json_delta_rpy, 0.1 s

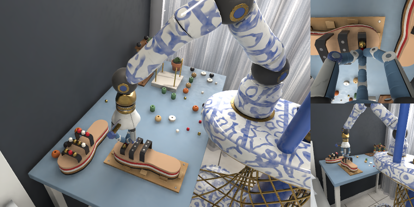R 426 306 878, 1 0 -100, 89 -45 1, 0, tips 0 -6 143, 8 5 144, -7 4 144. Base. Camera 145 742 1490, 29 -70 -65, -90 -43 6

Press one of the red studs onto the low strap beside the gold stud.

{"arm": {"position": {"x": -0.7, "y": 0.0, "z": -4.5}, "grip": 0.28, "thumb": {"thumb_x": 0.0, "thumb_y": 0.1, "thumb_z": -1.1}, "index": {"index_x": -0.2, "index_y": -0.8, "index_z": -2.0}, "middle": {"middle_x": -0.1, "middle_y": -0.8, "middle_z": -0.9}}}
